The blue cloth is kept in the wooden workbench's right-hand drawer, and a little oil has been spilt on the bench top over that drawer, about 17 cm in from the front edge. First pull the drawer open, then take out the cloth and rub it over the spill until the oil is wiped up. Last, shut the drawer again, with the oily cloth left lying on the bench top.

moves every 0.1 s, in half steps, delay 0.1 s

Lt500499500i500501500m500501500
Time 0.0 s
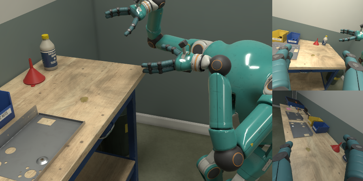C529 R475601585420530448441461570126t500425646i512574647m488574647e522648655 L515608503414507551549481585126t500575645i512426647m488426647e571669439

L497506501503500499500t500491500i500509500m500509500
L495516502506500496500t500488500i500512500m500512500
L491536505512498492500t500489500i500511500m500511500
L483556508520498489500t500492500i500511500m500511500
L478574510525498487500t500493500i500511500m500511500
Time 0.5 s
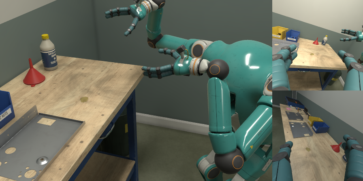C529 R475601585420530448441461570126t500425646i512574647m488574647e522648655 L512616504414507551547471583104t500561646i512440647m488440647e573678441

L475584511529496485500t500494500i500511500m500511500
L475588511532496484500t500494500i500511500m500511500e542592552
L475588513532496484500t500494500i500511500m500511500e547588556
L475588513530496483500t500493500i500511500m500511500e551578556
L475590513532496484500t500492500i500504500m500504500
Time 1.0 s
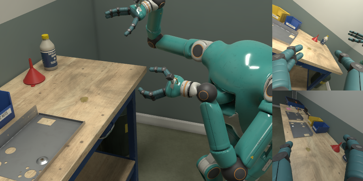C529 R475601585420530448441461570126t500425646i512574647m488574647e522648655 L505639507414505550538442572077t500552646i512457647m488457647e585701455

L473590512532498484500t500491500i500505500m500505500
L473590512532498484500t500491500i500504500m500504500
L475588513531496481500t500496500i500500499m500500499
L475588513531496481500t500494499i500508499m500508499
L475588513532496484500t500497500i500501500m500501500
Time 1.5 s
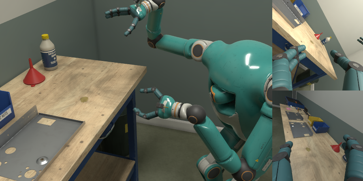C529 R475601585420530448441461570126t500425646i512574647m488574647e522648655 L499662510413504549526420553064t500542646i512461646m488461646e597713467

L475588513532496484500t500492499i500506500m500506500
L475588513530498483500t500498500i500498500m500498500
L475590513530498483500
L475590513532496484500t500502500
L475588513532496484500
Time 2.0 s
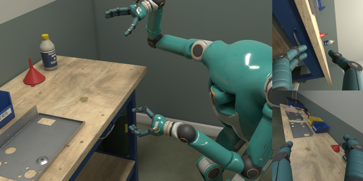C529 R475601585420530449441461570126t500425646i512574647m488574647e522648655 L491689514412503547510403524057t500537645i512463646m488463646e609720480

L475584513529498485500
L477578512527498484500
L482560510521498488500
L489538506512498492500
L495520502506500496500
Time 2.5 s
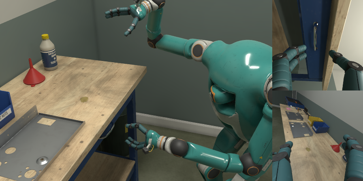C529 R475601585420530449441461570126t500425646i512574647m488574647e522648655 L486707516411503545498400503058t500538645i512463646m488463646e610721483

hold
hold
hold
hold
L489500504t500495500i500505500m500505500
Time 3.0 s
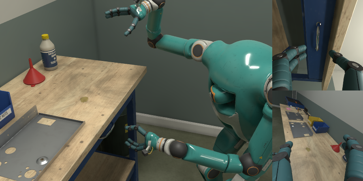C529 R475601585420530448441461570126t500425646i512574647m488574647e522648655 L486708516411503546497400502058t500538645i512463646m488463646e610721483

L476500509
L458500516t500495500i500505500m500505500
L445500519t500495500i500505500m500505500
L444502523t500495500i500505500m500505500
L445502523t500495500i500505500m500505500
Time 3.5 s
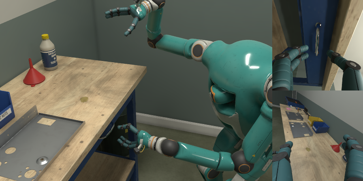C529 R475601585420530448441461570126t500425646i512574647m488574647e522648655 L476708519411503546497400502045t500532645i512469646m488469646e602718484

L452502522t500495500i500505500m500505500
L458500520t500495500i500505500m500505500
L465500519t500495500i500504500m500504500
L470502517t500495500i500504500m500504500
L482502511t500495500i500504500m500504500
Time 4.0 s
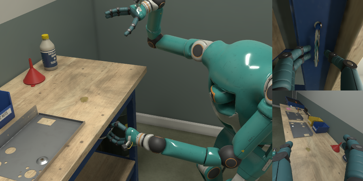C529 R475601585420530449441461570126t500425646i512574647m488574647e522648655 L463709525411503546497400502030t500523645i512477646m488477646e588711485

L491500505t500495500i500504500m500504500
L496500500t500495500i500504500m500504500
L497500501t500495500i500504500m500504500
L497500503t500495500i500504500m500504500
L497500503t500495500i500504500m500504500
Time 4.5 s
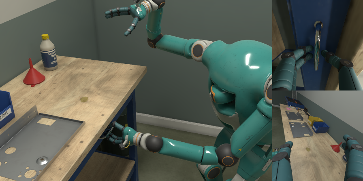C529 R475601585420530448441461570126t500425646i512574647m488574647e522648655 L461709526411503545497400502016t500516645i512482646m488482646e586710486

L497500503t500495500i500504500m500504500
Lt500495500i500504500m500504500
Lt500495500i500504500m500504500
Lt500495500i500504500m500504500
Lt500495500i500504500m500504500
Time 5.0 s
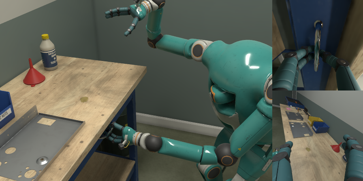C529 R475601585420530448441461570126t500425646i512574647m488574647e522648655 L461709526411503545497400502003t500508645i512488646m488488646e585710486

Lt500497500i500504500m500504500
Li500505500m500505500
L506500496i500505500m500505500
L517500492i500502500m500502500
L535500485t500493497i500504498m500504498
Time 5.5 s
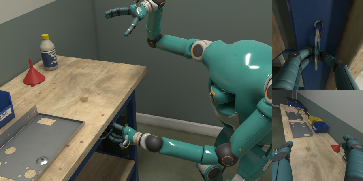C529 R475601585420530448441461570126t500425646i512574647m488574647e522648655 L462709526411503545497400502000t500506646i512494647m488494647e587711486

L553500480t500483491i500511494m500511494
L575502470t500472483i500520489m500522488
L600502460t500470480i500524487m500526486
L610504456t500471481
L604504455
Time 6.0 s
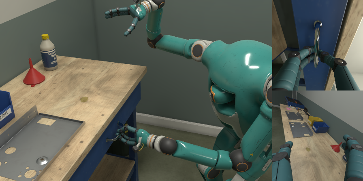C529 R476601585420529448441461570126t500425646i512574647m488574647e522648655 L482708520411503546497400502000t500501644i512496645m488494646e606719485

L600506458t500477484i500518490m500520489
L600506458t500478485i500516491m500518490
L603506457
L603506457
L601508456500498500500
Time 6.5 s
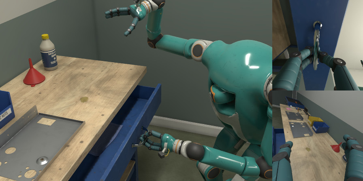C529 R475601586420530448441461570126t500425646i512574647m488574647e522648655 L508708511411503546497400502000t500501643i512497645m488496645e632723479

L601508456
L601506456
L603506457499500497500
L603506457
L598506459
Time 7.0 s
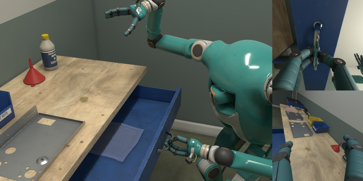C529 R475601586420530448441461570126t500425646i512574647m488574647e522648655 L531708503411504545496400502000t500501643i512497645m488496645e654719472

L584506466500498500500
L565504473
L547504479
L529504485
L516504490
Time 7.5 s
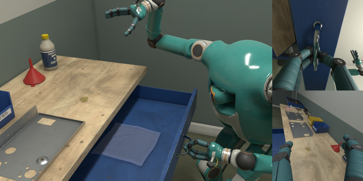C529 R475601586420530448441461570126t500425646i512574647m488574647e522648655 L549708497410504544496400502000t500500643i512497645m488497645e675707462

hold
hold
R502502490500498496500t500504500i500496500m500496500
R503508479498496490500t500512500i500488500m500488500
R505514465497494483500
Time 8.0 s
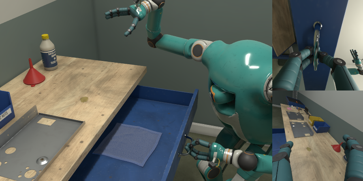C529 R476602584421532447438464570121t500430646i512568647m488568647e522646655 L549708496410504544496400502000t500500643i512497645m488497645e676706462

R509520451496492476500t500510499i500490499m500490499
R511524441494490471500t500507499i500490499m500490499
R512528435493488466500t500506500i500489500m500489500
R514530430493488466500t500506500i500488500m500488500
R514530430493488466500t500506500i500487500m500487500
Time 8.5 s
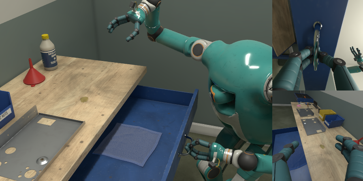C529 R479610567438549439425487565091t500443646i512551647m488551647e523635655 L549708496410504544496400502000t500500643i512497645m488497645e676706462

R516528437496490470500t500508500i500495500m500495500
R515526443497492472500t500508500i500495500m500495500e507446494
R515524448496492476500t500509500i500497500m500497500
R513522451497494479500t500498500i500499500m500499500
R518528442496496474500t500505500i500492500m500492500
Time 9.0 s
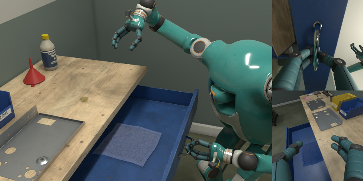C529 R483617552456560433420509560072t500453646i512543646m488543646e523623652 L549708496410504544496400502000t500500643i512497645m488497645e676706462

R525536426499496469500t500501500i500498500m500498500
R532546416502496468500t500505500
R536550415503500469500t500503500i500499500m500499500
R539554419506504472500t500503500i500502500m500502500
R540560422510508478500
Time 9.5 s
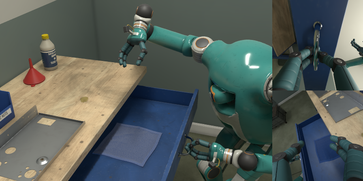C529 R492630531476571434426530560065t500457646i512539647m488539647e505630631 L549708496410504544496400502000t500500643i512497645m488497645e676706462

R539568428514512484500
R538576436518516490500
R532586449521518498500
R523596460523520504500
R511600472524520506500
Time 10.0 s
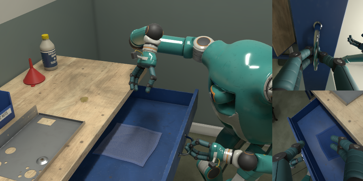C529 R501653516472583452438523575066t500458646i512541647m488541647e497633609 L549708496410504544496400502000t500500643i512497645m488497645e676706462

R501604483522520510500
R493604492521518512500
R486604498520514509500
R477604503516512507500
R472602505514512508500
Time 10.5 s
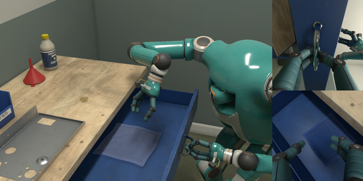C529 R498682514459587474450502586066t500458646i512541647m488541647e496644598 L549708496410504544496400502000t500500643i512497645m488497645e676706462

R469600506512510508500
R465598508510508507500
R466592511
R469580510501502503500
R477556507
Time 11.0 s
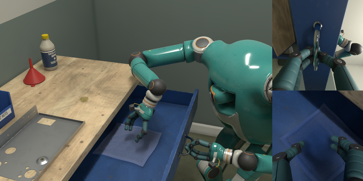C529 R489707517453587483455493589066t500458646i512541647m488541647e498656599 L549708496410504544496400502000t500500643i512497645m488497645e676706462

R485534504500500500500
R493514501
R498504499
hold
hold
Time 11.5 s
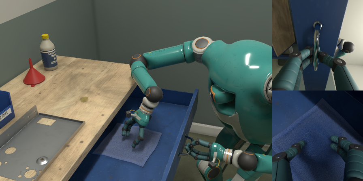C529 R487712517453587483455493589066t500458646i512541647m488541647e498658600 L549708496410504544496400502000t500500643i512497645m488497645e676706462

hold
R501508498
R500516500
R500518500
R501514498
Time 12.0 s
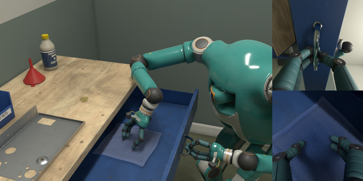C529 R487715518453587483455493589066t500458646i512541647m488541647e498660601 L549708496410504544496400502000t500500643i512497645m488497645e676706462

R501512498
R501510498
R503508499
R502508501
Rm500499500
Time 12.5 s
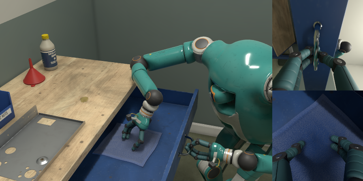C529 R487716517453586483455493589066t500458646i512541647m488542646e499661600 L549708496410504544496400502000t500500643i512497645m488497645e676706462

hold
hold
Rt500505500i500495500m500495501
hold
Rt500505500i500495500
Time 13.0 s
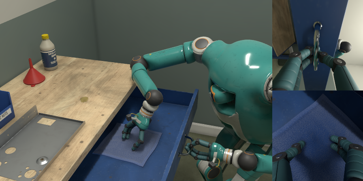C529 R487716517452586483455493589064t500460646i512539647m488541646e499661600 L549708496410504544497400502000t500500643i512497645m488497645e676706462

Rt500505500i500495500m500495500
Rt500505500i500495500
Rt500505500i500495500m500499500
R501506498t500505500i500495500
Rt500505500i500495500
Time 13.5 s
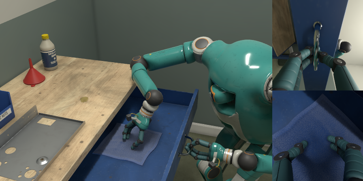C529 R487716518452586483455493589053t500466646i512532647m488540646e499661600 L549708496410504544497400502000t500500643i512497645m488497645e676706462

Rt500505500i500495500
Rt500505500i500495500
Rt500505500i500495500
R503508499t500505500i500495500
Rt500505500i500495500
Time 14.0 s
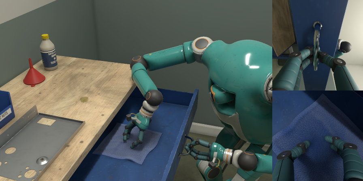C529 R487716517452586483455493589042t500474646i512524647m488541646e499661600 L549708496410504544497400502000t500500643i512497645m488497645e676706462

Rt500505500i500495500m500499500
Rt500505500i500495500
R502506501t500505500i500495500
Rt500505500i500495500m500500501
Rt500505500i500495500
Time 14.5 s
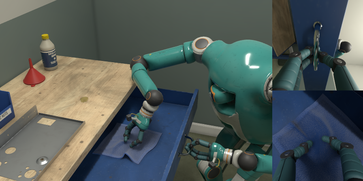C529 R487716517452586483455493589031t500481646i512517647m488541646e499661600 L549708496410504544496400502000t500500643i512497645m488497645e676706462

Rt500505500i500495500
R500508500t500505500i500495500
Rt500505500i500495500
Rt500505500i500495500
Rt500505500i500495500
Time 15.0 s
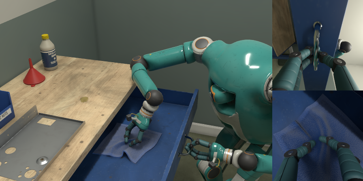C529 R487716517452586483455493589022t500487646i512511647m488541646e499661600 L549708496410504544497400502000t500500643i512497645m488497645e676706462

Rt500505500i500495500
R502506501t500505500i500495500
Rt500506500i500494500
Rt500506500i500494500
Rt500502499i500498499m500499500
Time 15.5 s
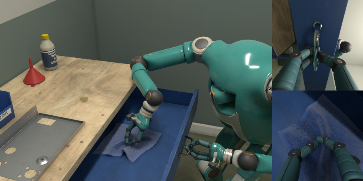C529 R487716517452586483455493589011t500495646i512504648m488541647e499661600 L549708496410504544497400502000t500500643i512497645m488497645e676706462

R500508500t500512494i500490495m500489499
Rt500522487i500482490m500480497
Rt500527482i500477487m500474495
Rt500523484i500477487
Rt500519487i500477487m500487497
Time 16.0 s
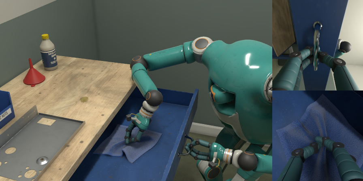C529 R486717518452586483455493589000t500506640i512501646m488523643e499661600 L549708496410504544496400502000t500500643i512497645m488497645e676706462

Ri500478488m500490498
hold
Rt500517488
hold
hold
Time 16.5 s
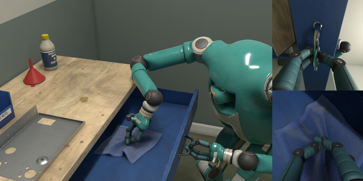C529 R486717518453586483455493589000t500507641i512499645m488523643e499661600 L549708496410504544496400502000t500500643i512497645m488497645e676706462

R503490499m500489498
R503476497
R503448499500500500500
R502424501
R499404502
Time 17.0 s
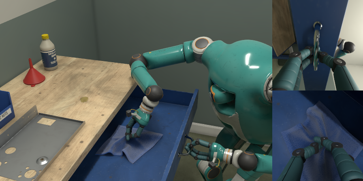C529 R487706518453586483455493589000t500507641i512498645m488522644e497655600 L549708496410504544496400502000t500500643i512497645m488497645e676706462

R496396505
R493396510
R487396514
R481398518i500484490
R475398522
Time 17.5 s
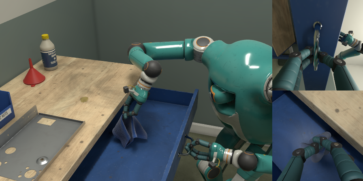C529 R485680520453586483455493589000t500507641i512496644m488522644e496643602 L549708496410504544496400502000t500500643i512497645m488497645e676706462

R468404527
R463408534499502502500
R455414541
R446422546
R439434551501502503500
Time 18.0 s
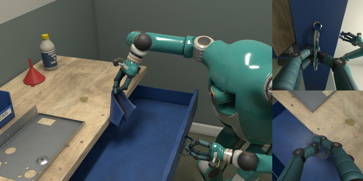C529 R472653531452586483456494590000t500507641i512496644m488523644e498628611 L549708496410504544496400502000t500500643i512497645m488497645e676706462

R433444555
R426462561499502502500
R422478566498502504500
R422502566
R424520562
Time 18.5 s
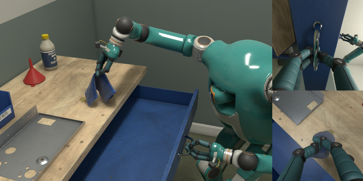C529 R452645548451585483457493590000t500507641i512496644m488523644e502626623 L549708496410504544496400502000t500500643i512497645m488497645e676706462

R428544557499502502500
R437562551
R450578541e515520535
R465584528
R478580519
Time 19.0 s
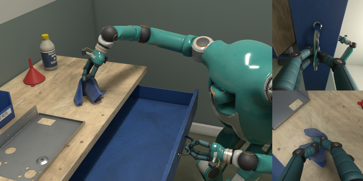C529 R436662561450585483458493591000t500507640i512496644m488523644e505631632 L549708496410504544496400502000t500500643i512497645m488497645e676706462

R490570508
R497552503
R500534500
R501516498m500489497
hold
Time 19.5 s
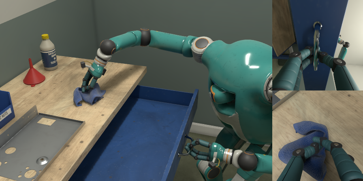C529 R435675563450585483458493591000t500507640i512495644m488523644e506636634 L549708496410504544496400502000t500500643i512497645m488497645e676706462

hold
hold
hold
hold
hold
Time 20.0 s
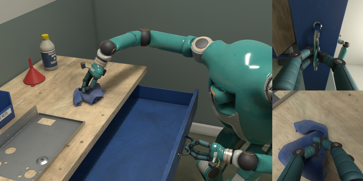C529 R435675563450585483458493591000t500508640i512495644m488523644e506636633 L549708496410504544496400502000t500500643i512497645m488497645e676706462

hold
R491500485
R475504462
R466508439
R468508420
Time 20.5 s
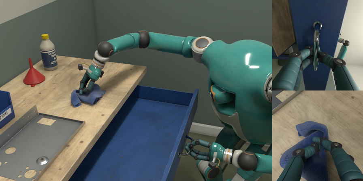C529 R431675557450585483458494591000t500508640i512495644m488523644e504637629 L549708496410504544496400502000t500500643i512497645m488497645e676706462

R487506428
R509506456
R528506502
R539506551
R533506577
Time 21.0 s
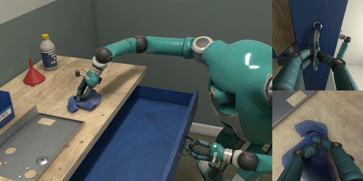C529 R433677550449585483458493591000t500508640i512495644m488523644e501639623 L549708496411504544496400502000t500500643i512497645m488497645e676706462

R514504575
R488504545
R464506501
R454506457
R460506423
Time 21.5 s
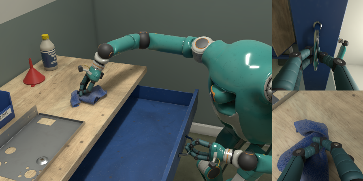C529 R429678557450585483458493591000t500508640i512495644m488523644e502639626 L549708496410504544497400502000t500500643i512497645m488497645e676706462

R481506421
R506506443
R527506488
R538508537
R534508570
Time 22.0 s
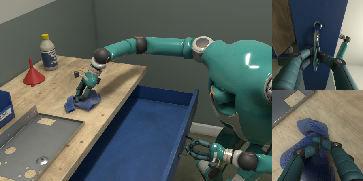C529 R432678550449584483458493591000t500508640i512495644m488523644e501640622 L550708496411504544496400502000t500500643i512497645m488497645e676706462

R519508579
R497508549
R474508499
R467510452
R474508418
